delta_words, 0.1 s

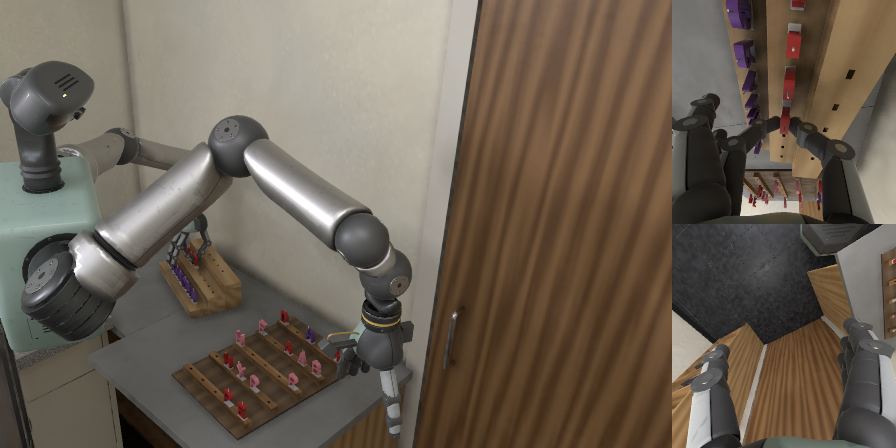R 97 709 782, 0 100 0, -40 0 92, 126, tips 0 -75 145, 23 74 147, 0 74 147, -23 74 147. L -400 1036 1758, 6 98 -20, 86 5 50, 5, tips 0 13 145, 23 -78 145, 0 -10 146, -23 -78 145. Base. Camera 2006, 2 45 89, 100 -5 0

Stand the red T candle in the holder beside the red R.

R right 0 tipaway 0 L down 6 close 5t500491496i500500500m500514494r500500500 B500500500
